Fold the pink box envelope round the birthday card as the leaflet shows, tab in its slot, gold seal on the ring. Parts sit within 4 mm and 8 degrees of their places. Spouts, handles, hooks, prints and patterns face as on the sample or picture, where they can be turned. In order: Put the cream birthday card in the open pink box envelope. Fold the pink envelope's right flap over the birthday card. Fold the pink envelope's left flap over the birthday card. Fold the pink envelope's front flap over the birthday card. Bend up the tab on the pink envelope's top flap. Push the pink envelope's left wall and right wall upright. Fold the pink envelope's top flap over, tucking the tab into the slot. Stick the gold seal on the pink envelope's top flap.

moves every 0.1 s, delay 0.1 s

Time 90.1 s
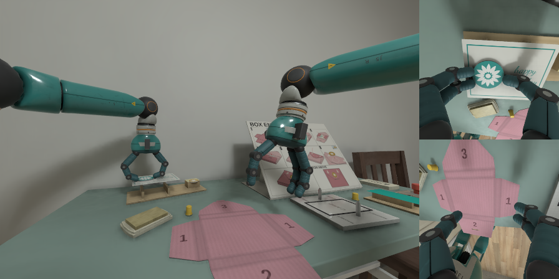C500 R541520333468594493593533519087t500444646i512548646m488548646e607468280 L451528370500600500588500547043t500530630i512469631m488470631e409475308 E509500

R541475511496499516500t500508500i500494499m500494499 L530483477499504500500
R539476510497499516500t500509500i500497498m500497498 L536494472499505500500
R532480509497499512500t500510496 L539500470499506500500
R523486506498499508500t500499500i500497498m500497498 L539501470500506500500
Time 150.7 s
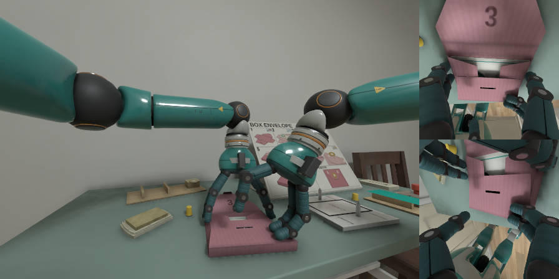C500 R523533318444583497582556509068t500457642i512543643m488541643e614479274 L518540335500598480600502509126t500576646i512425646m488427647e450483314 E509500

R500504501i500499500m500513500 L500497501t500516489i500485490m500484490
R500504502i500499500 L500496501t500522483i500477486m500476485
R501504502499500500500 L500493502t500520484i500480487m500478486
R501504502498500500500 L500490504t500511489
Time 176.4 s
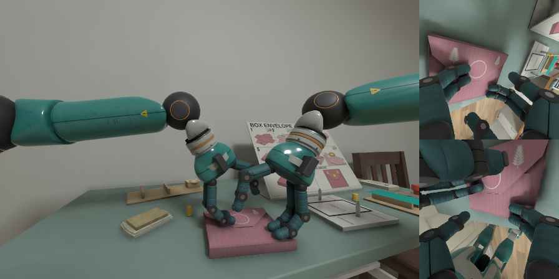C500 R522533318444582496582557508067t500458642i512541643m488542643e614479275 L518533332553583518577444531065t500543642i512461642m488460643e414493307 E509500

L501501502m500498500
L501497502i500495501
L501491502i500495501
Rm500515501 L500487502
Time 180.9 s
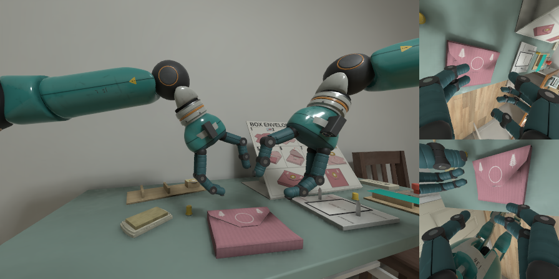C500 R532517317443582496582557509052t500457645i512537646m488514645e620471269 L513518332554582518576444531067t500543642i512459643m488458643e410485307 E509500

Rm500490498
hold
hold
hold
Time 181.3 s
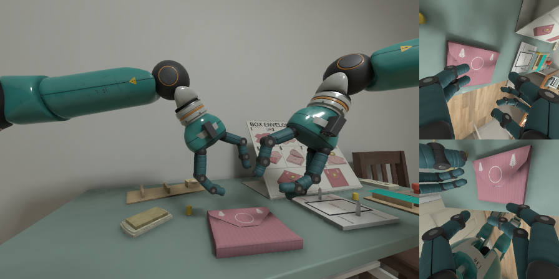C500 R532517317443582496582557509046t500457645i512537646m488503643e620471269 L513518332554582518576444531067t500543642i512459643m488458643e410485307 E509500

hold
R499499500
hold
R500500499
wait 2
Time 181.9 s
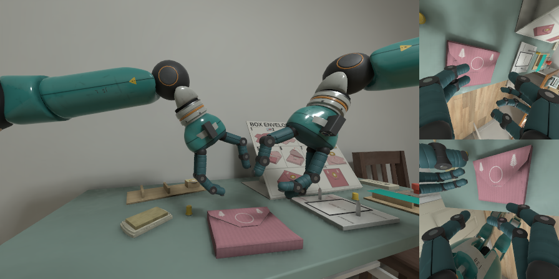C500 R531517317443582496582557509046t500457645i512537646m488503643e620471269 L513518332554582518576444531067t500543642i512459643m488458643e410485307 E509500

R495500509502501499500 L494499508500497500500
R490499518505503498500 L487499517500493500500
R485499528507505497500 L479499526501489500500
R481499535508506497500e479495520 L474499532501486501500
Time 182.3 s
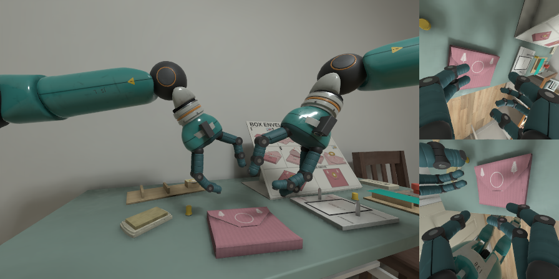C500 R529517322445583502583555509046t500457645i512537646m488503643e615470273 L509518337552582522574443537067t500543642i512459643m488458643e407484306 E509500

R479498539508506497500e476494521 L472499534500485501500
R480498539509506497500 L472499535500484500500
R480499539509507496500 L472499535501484500500
R479499539509507496500 L472498535501485501500
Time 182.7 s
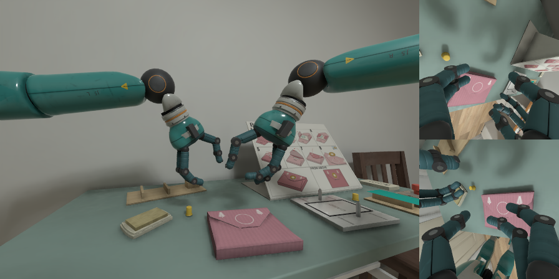C500 R520517339449585517586550507046t500457645i512537646m488502643e604469282 L497518353545583533564444553067t500543642i512459643m488458643e402483303 E509500

R479498539509506497500 L472497536501485501500
R480498539509506497500 L472498535501485501500
R479498539510507496500 L472498535501484501500e499494500
R478498539510507496500 L472498535500484500500e502495502
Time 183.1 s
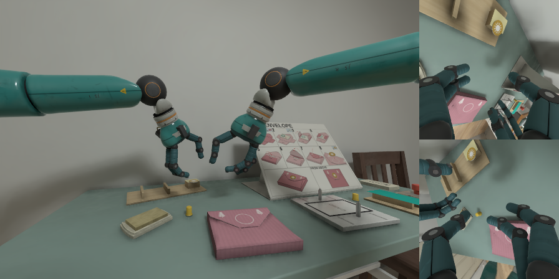C500 R511516357456584532589545505046t500457645i512537646m488502643e590468290 L484517369535583544551444565067t500543642i512459643m488458643e401481303 E509500

R479498539509507497500 L473499534501484500500e502495502
R480499539509507497500 L474501532501485501500e505499503
R479499539510506497500 L473507525501488501500e500501500
R480500536509506497500 L475515516500492500500e495504497
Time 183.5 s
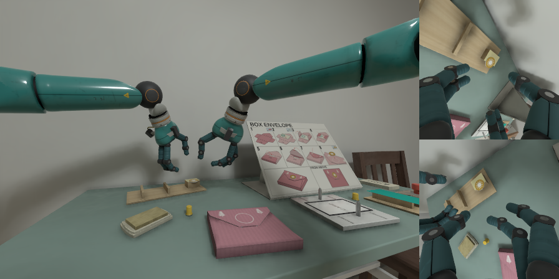C500 R502515375465581547592539501046t500457645i512537646m488502643e573467295 L472516383524583551534444575067t500543642i512459643m488458643e402480304 E509500

R487506526506504497500 L480518506500495500500
R494510514504502499500 L487517498
R499509506502501500500 L495511496
R501504502 L499504498
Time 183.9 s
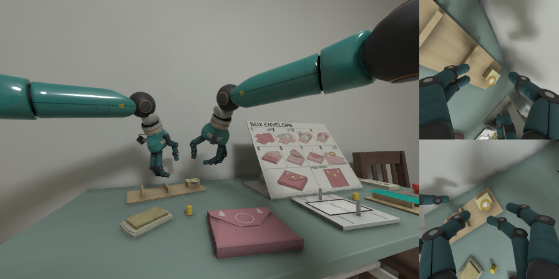C500 R497517384469578555593537500046t500457645i512537646m488502643e564469296 L465523386521583552530444577067t500543642i512459643m488458643e400482302 E509500

hold
hold
hold
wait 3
L501500499
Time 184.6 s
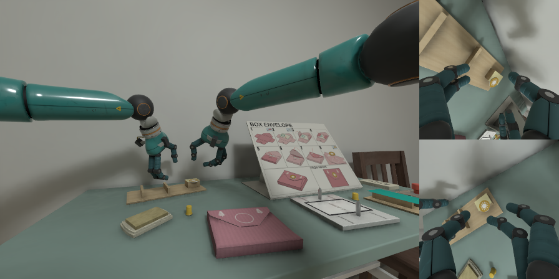C500 R497518385470578555593537500046t500457645i512537646m488502643e564470296 L464524385521583552530444577067t500543642i512459643m488458643e399482302 E509500

hold
L500500500
hold
R499501500 L499500502
R497504501 L498504510500501501500
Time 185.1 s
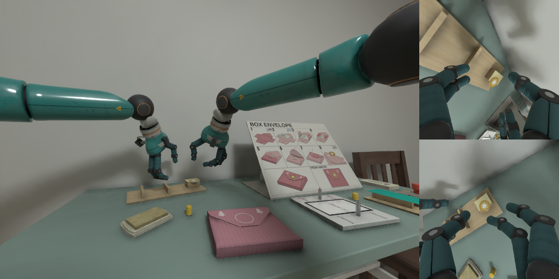C500 R497518385470578555593537500046t500457645i512537646m488502643e564470296 L464524385521583552530444577067t500543642i512459643m488458643e399482302 E509500

R493508501500501500500 L497508517
R489513502 L498511512
R486516503 L498510504501500500500
R485517503 L499509500
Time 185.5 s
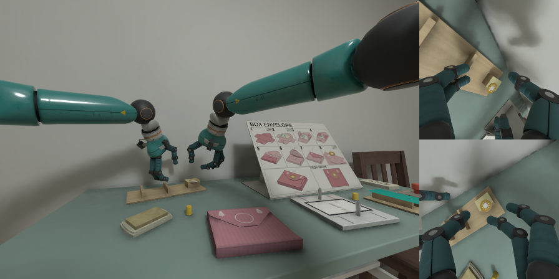C500 R494522386470578555593537499046t500457645i512537646m488502643e558473297 L463528390521583552531444577067t500543642i512459643m488458643e402484303 E509500

R486516503500501499500 L500507500
R489513502 L500507500
R492509502 L500506500
R496505501501500500500 L500504500m500500501
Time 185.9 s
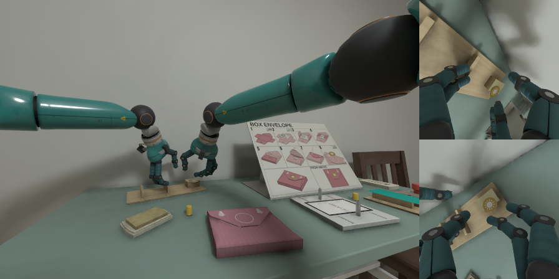C500 R488529387471578555593536498046t500457645i512537646m488502643e551476296 L463531390521582553531443576067t500543642i512459643m488459642e402486303 E509500

Lm500499501
hold
R500500501 Lm500497501
hold
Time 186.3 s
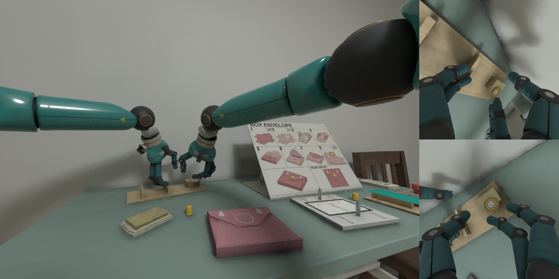C500 R487530387471578556593536498046t500457645i512537646m488502643e551477296 L463531390521583552531444577066t500543642i512459643m488461642e402486303 E509500

Lm500496501
R500502500 L500503501
R501509500502500502500 L500505501
R502516501503500503500 L500506501m500495502
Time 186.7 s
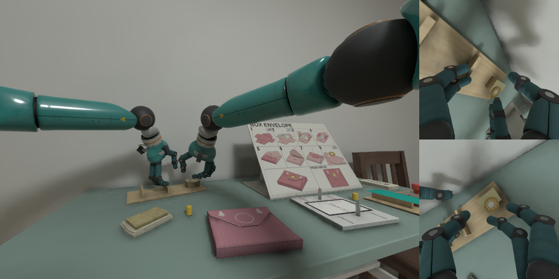C500 R487530387471577556593536498046t500457645i512537646m488502643e552478296 L463531390521583552531444577066t500543642i512459643m488461642e402486303 E509500

R501519502
R499516503501500500500 L500506501m500494502
R497511505 Lm500493502
R497507506 Lm500492502
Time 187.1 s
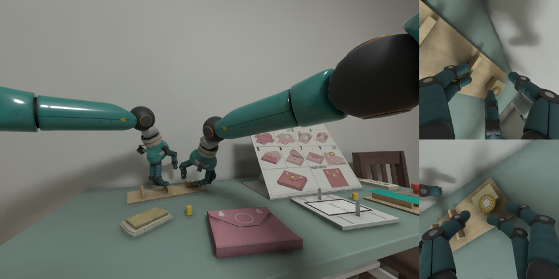C500 R487537388470575559593538499046t500457645i512537646m488502643e551482296 L463531390521583552531444577065t500543642i512459643m488462642e402486303 E509500

R497503506500501499500
R497500506501502499500 Lm500491502
R497496505501502498500
R498493504501502498500 Lm500490502
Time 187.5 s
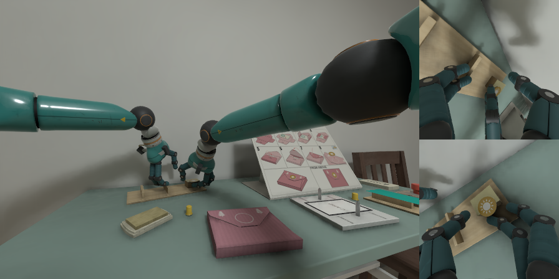C500 R486538390472575560593537498046t500457645i512537646m488502643e545482295 L463531390521583552531444577066t500543642i512459643m488461643e402486303 E509500

R499493503501502498500
R500494502 Lm500490502
Lm500489502
R500499501
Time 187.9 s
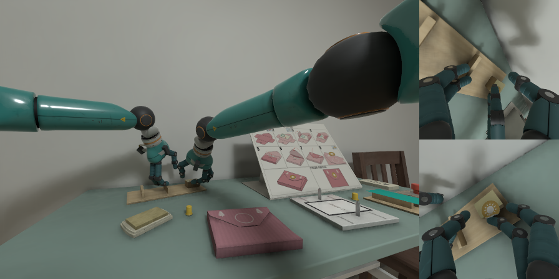C500 R486535391475575561594535496046t500457645i512537646m488503643e544481295 L463531390521583552531444577066t500543642i512459643m488461643e402486303 E509500

Rm500500499
Lm500488501
hold
hold
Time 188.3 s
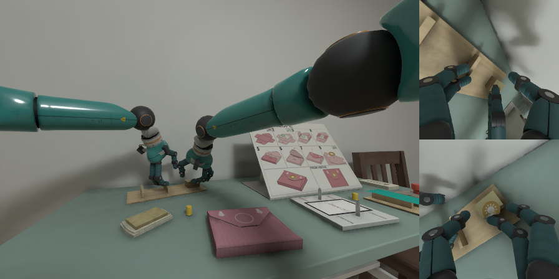C500 R486535391475575561594535496046t500457645i512537646m488503643e544481295 L463531390521583552531444577066t500543642i512459643m488460643e402486303 E509500

Rm500499500 Lm500487501
Rt500509500
Rt500516502m500498501
Rt500517501 Lm500487501
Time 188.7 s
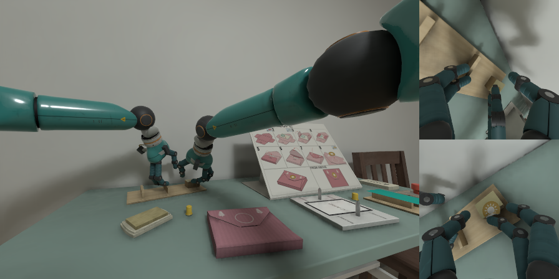C500 R486535391475575561594535496042t500461645i512537646m488503643e544481295 L463531390521583552531444577066t500543642i512459643m488460643e402486303 E509500

Rt500517500
Rt500518498 Lm500486501
Rt500518497m500500499
Rt500516497m500501499
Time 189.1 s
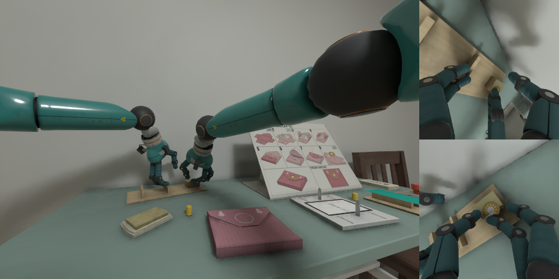C500 R486535391475575561594535496019t500483645i512537646m488502644e544481295 L463531390521583552531444577066t500543642i512459643m488460643e402486303 E509500

Rm500502498
Rt500512497m500501498
Rt500514495m500499497 Lm500485501
Rt500515494m500495497
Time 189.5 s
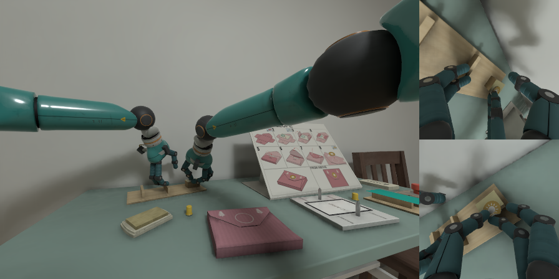C500 R485535390474575561594535497011t500494644i512537646m488505643e544481295 L463531390521582552531443577066t500543642i512459643m488460643e402486303 E509500

Rt500514494m500491497
Rt500511494m500488497
Rt500508495m500489499
R503501502 Lm500484501
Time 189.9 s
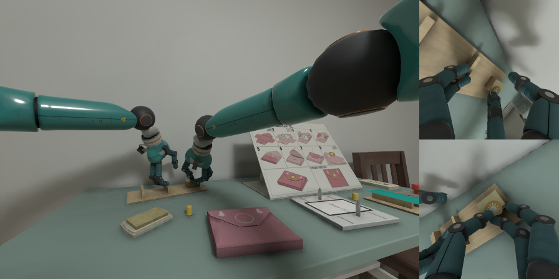C500 R485534390474575561594535497007t500498644i512537646m488507644e544481295 L463531390521582553531443576066t500543642i512459643m488460643e402486303 E509500

R502500502t500498499m500495498
R501499503t500497499m500494496
R501498503t500497498m500493495
R500497502m500493495
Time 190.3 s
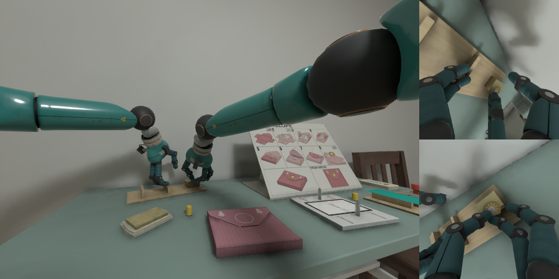C500 R486534391475575561594535496009t500494643i512537646m488503644e544480295 L463531390521582553531443576066t500543642i512459643m488459643e402486303 E509500

R499495503t500501499m500493495
R498494503t500503499
R498493502 Lm500484501
R499493502
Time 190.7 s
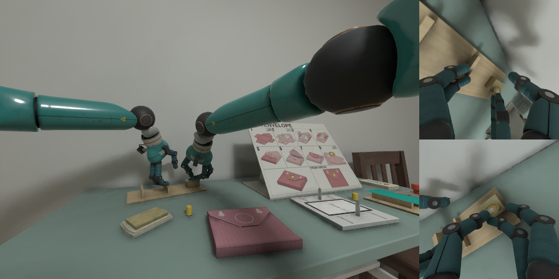C500 R485531392475575561594535496010t500493642i512537646m488502642e542479295 L463531390521582552531443576066t500543642i512459643m488459643e402486303 E509500

R499493502 Lm500483500
R499496502
R500499501
hold
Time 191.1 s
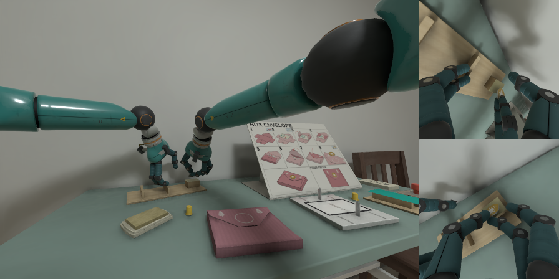C500 R485529392475575561594535496010t500493642i512537646m488502642e542478295 L463530390521582553531443576067t500543642i512459643m488459643e402486303 E509500

hold
hold
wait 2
R499501501
hold
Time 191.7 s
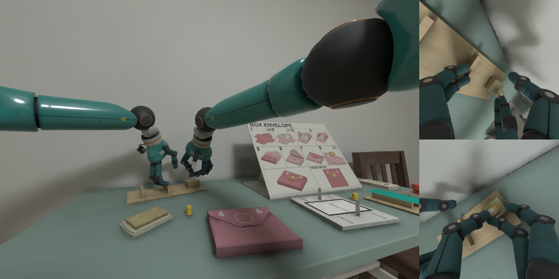C500 R485529392475575561594535496010t500493642i512537646m488502642e542478295 L463530390521582553531443576067t500543642i512459643m488459643e402486303 E509500

R499501501
hold
R500501501
R500499501 L499507499m500484501
R500490501 L500502499
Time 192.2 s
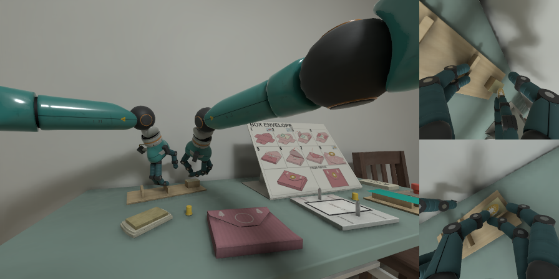C500 R485529392475575561594535496010t500493642i512537646m488502642e541478295 L463530390521582553531443576067t500543642i512459643m488459643e402486303 E509500

R501481499 L500497499
R505479491501502499500 L499492499
R510483482502504499500 L499490500
R513487476502504499500 L498487499m500498499
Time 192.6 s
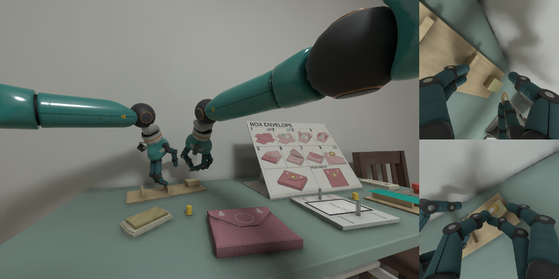C500 R486521389476575562594534495010t500493642i512537646m488502642e550471296 L463528390521583552531444577073t500543642i512459643m488446644e402484303 E509500

R516494469503505499500 L489480494m500511499
R518502461504506499500 L479474489m500514499
R519505456504507499500e535485496 L482480491
R519505455504507498500 L493492496m500506500
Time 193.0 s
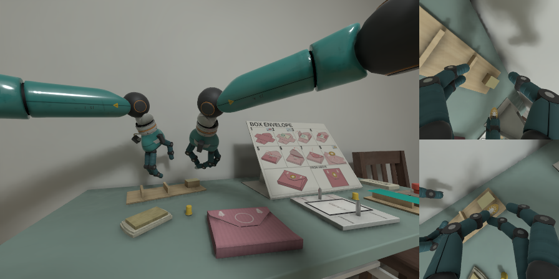C500 R494519375483571568594533489010t500493642i512537646m488502642e568464296 L457518387521582553531443576069t500543642i512459643m488455643e396479300 E509500

R521506455504508498500
R521507454504508498500
R520506454504507498500
R520506454504507498500
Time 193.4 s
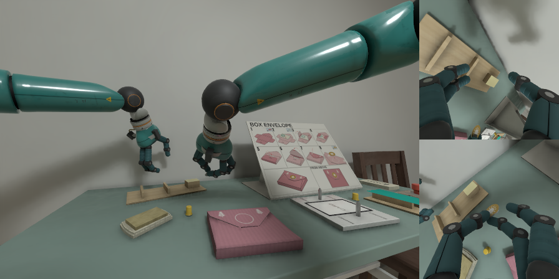C500 R503521355493566574593532481010t500493642i512537646m488502642e578462293 L456518386521582553531443576067t500543642i512459643m488459643e395479299 E509500

R521506454504508498500e508501498
R521506454505508498500e504501499
R520507455505508498500e500505501
R519510456504508498500e496511502
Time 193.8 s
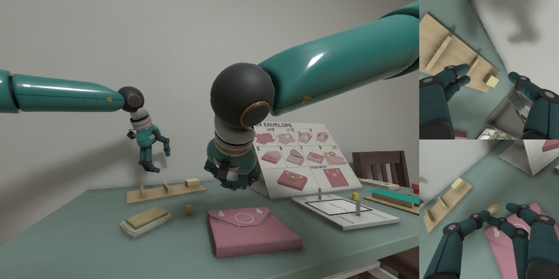C500 R512523335503561580591531473010t500493642i512537646m488502642e581463293 L456518386521582553531443576067t500543642i512459643m488459643e395479300 E509500

R514516469502506498500e494515503
R506519486e495513503
R501517496
R499507499500500500500
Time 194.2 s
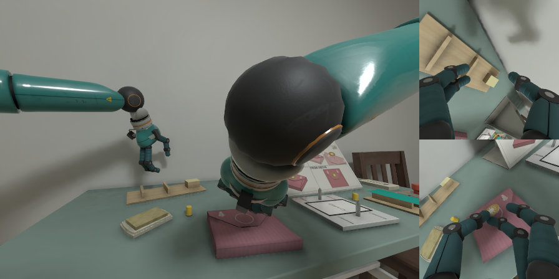C500 R518530324509558581590531468010t500493642i512537646m488502642e579468294 L456518386521582553531443576067t500543642i512459643m488459643e395479300 E509500

hold
R500500500
hold
hold
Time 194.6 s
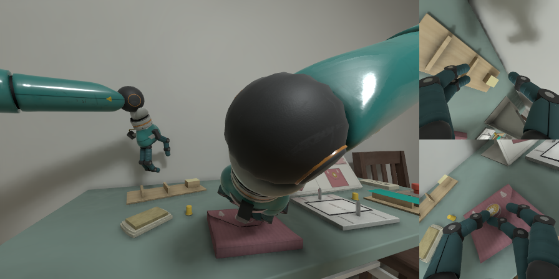C500 R518531324509558581589531468010t500493642i512537646m488502642e579469294 L456518386521582553531443576067t500543642i512459643m488459643e395479300 E509500

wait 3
R500500499
hold
R500500500
hold
hold
R499504507497501499500
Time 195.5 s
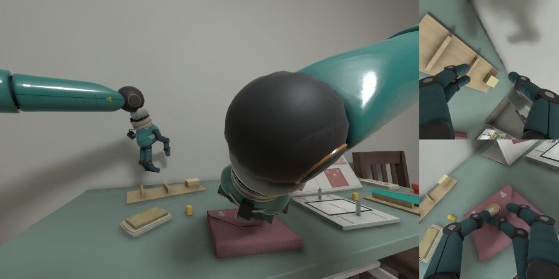C500 R518531324509558581589531468010t500493642i512537646m488502642e579469294 L456518386521582553531443576067t500543642i512459643m488459643e395479300 E509500

R499508513495502498500
R499508510496502498500
R499505505
R499504502
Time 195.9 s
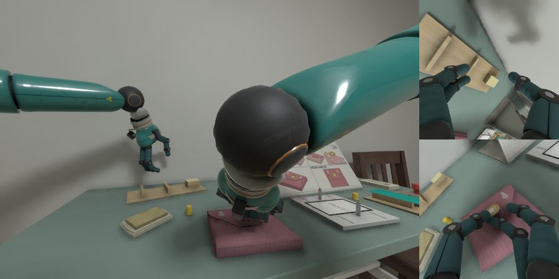C500 R517534328513562577589527464010t500493642i512537646m488502642e578469294 L456518386521582553531443576067t500543642i512459643m488459643e395479300 E509500

R500504502
R500504502
R500503502499500500500
R500503502493501499500
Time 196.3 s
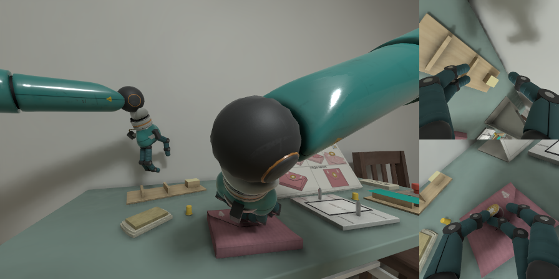C500 R517535329512562577589527464010t500493642i512537646m488502642e578470294 L456518386521582553531443576067t500543642i512459643m488459643e395479300 E509500

R501502501487502498500
R500500501487502498500
R499500501489501499500
R500500501490501499500
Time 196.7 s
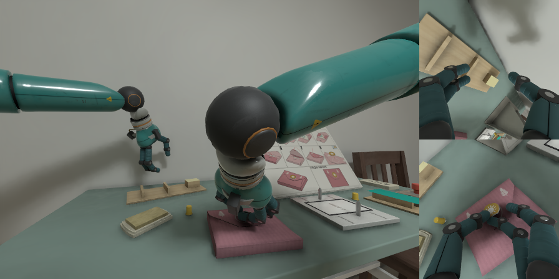C500 R517536329516574566589519458010t500493642i512537646m488502642e578468294 L456518386521582553531443576067t500543642i512459643m488459643e395479300 E509500

R500500501490501499500
R500500502487502498500
R500501502484502497500
R500501502483502497500
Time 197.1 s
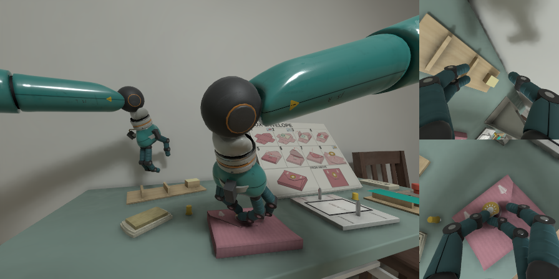C500 R517536329519584551588508454010t500493642i512537646m488502642e577467294 L456518386521582553531443576067t500543642i512459643m488459643e395479300 E509500

R500501503482502498500
R500502503482503498500m500500502e490498502
R500502503482503497500
R500502503482502497500m500498502
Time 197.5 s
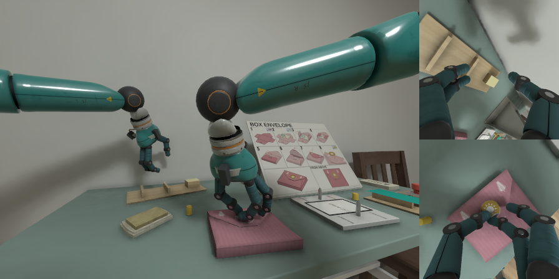C500 R517537330523594526587492450010t500494642i512537646m488504644e573466295 L456518386521582553531443576067t500543642i512459643m488459643e395479300 E509500

R500502503483502498500m500496500
R500503502486502498500m500494499
R500504502490501498500m500493496
R500504501495500499500m500492494
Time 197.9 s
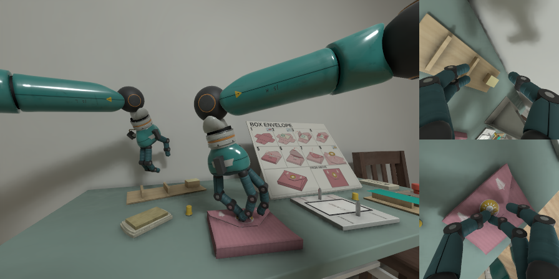C500 R517537330526596503585478452009t500494642i512537646m488504645e567468296 L456518386521582553531443576067t500543642i512459643m488459643e395479300 E509500

Rm500494495
hold
Rm500492494
R501502499t500497505m500505499
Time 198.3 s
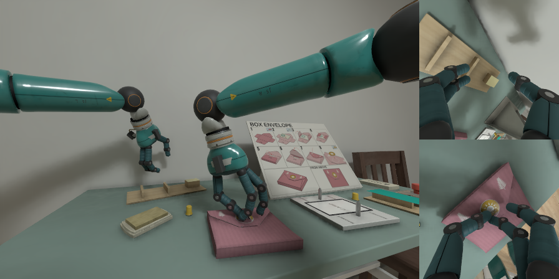C500 R517538331526596500585477453009t500495641i512537646m488505644e566469296 L456518386521582553531443576067t500543642i512459643m488459643e395479300 E509500

Rm500510500
Rt500497506m500510500
Rt500490507m500510499
Rt500482509m500511500
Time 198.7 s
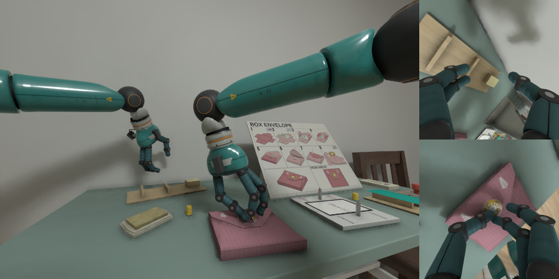C500 R517538330526596500585477453006t500501642i512537646m488513644e566469296 L456518386521582553531443576067t500543642i512459643m488459643e395479300 E509500

Rt500473509m500512501
Rt500474508m500515502
Rt500477507m500517504
Rt500479505m500516502
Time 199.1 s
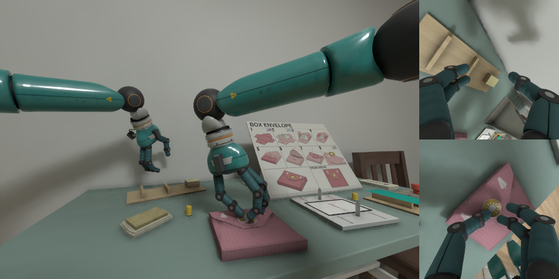C500 R517537330527596500585476452021t500494645i512537646m488526645e567468296 L457518386521582553531443576067t500543642i512459643m488459643e395479300 E509500

Rt500481503m500512500
Rm500506499 L500501501
Rt500484503
Rt500489504
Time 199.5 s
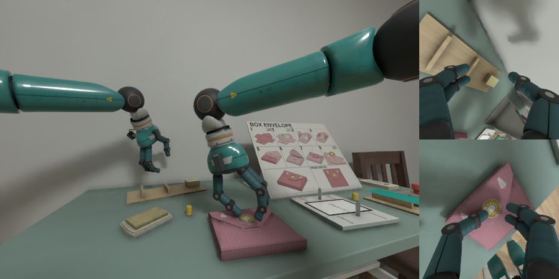C500 R517537330527596500585476453030t500489643i512537646m488536646e567468296 L456518386521582553531443576067t500543642i512459643m488459643e395479300 E509500

Rt500491505
R500501501
R500497501
R500494501
R500493500500500500500t500494503
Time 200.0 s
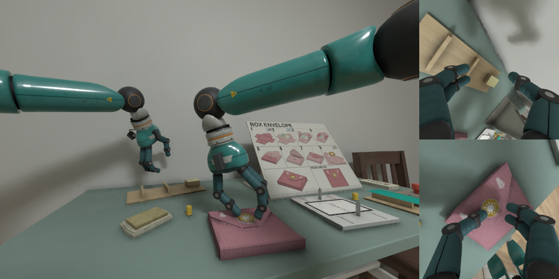C500 R517536330527596500585477453034t500485646i512537646m488536646e567468296 L457518387521582553531443576067t500543642i512459643m488459643e396479300 E509500

R500494500500496503500t500496502
R500496499500491507500
R500498499499488510500m500501501
R500498499499487511500
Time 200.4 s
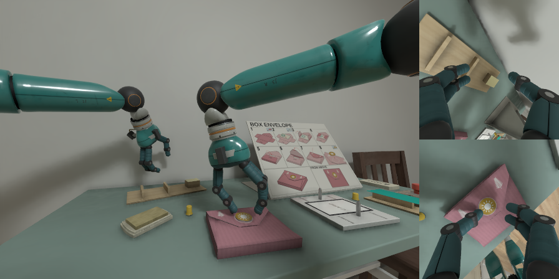C500 R517533330520598502590483460040t500480649i512537646m488536646e572467295 L457518386521582553531443576067t500543642i512459643m488459643e396479300 E509500

R500498499499487511500m500501501
R499498499499487511500
R499498499499487512500
R500498498498487512500
